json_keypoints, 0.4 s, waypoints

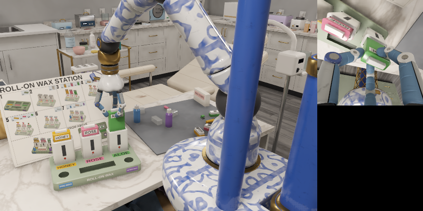R 485 144 189, 0 0 -100, -22 -97 0, 28, tips 0 -21 146, 19 12 146, -18 11 146. Base. Camera -368 572 622, 74 -55 -39, -59 -81 1
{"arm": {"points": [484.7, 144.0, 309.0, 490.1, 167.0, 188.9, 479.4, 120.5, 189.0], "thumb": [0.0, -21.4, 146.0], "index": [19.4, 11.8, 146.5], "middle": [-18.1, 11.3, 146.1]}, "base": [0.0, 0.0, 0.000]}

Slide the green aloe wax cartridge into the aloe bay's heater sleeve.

{"arm": {"points": [484.8, 142.5, 266.3, 487.7, 159.5, 146.3, 480.5, 126.9, 146.2], "thumb": [0.0, -11.4, 142.0], "index": [3.4, 4.3, 138.5], "middle": [-3.0, 4.0, 138.7]}, "base": [0.0, 0.3, 0.000]}
